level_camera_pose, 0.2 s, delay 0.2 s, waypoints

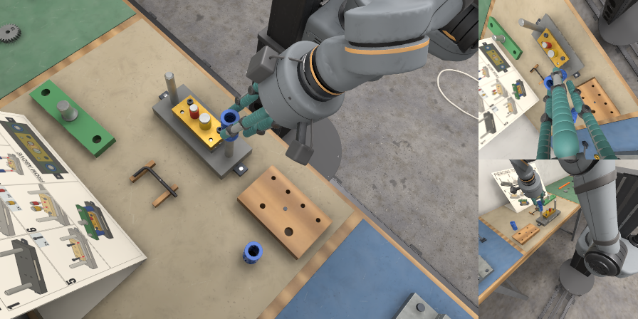R 22 525 286, -46 88 13, 65 23 73, 37. Base. Camera 1564, 4 92 39, 100 -5 0
R505631322454588513565523573037 B500500500

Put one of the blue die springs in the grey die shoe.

R505642322454588513565523573029 B499500500
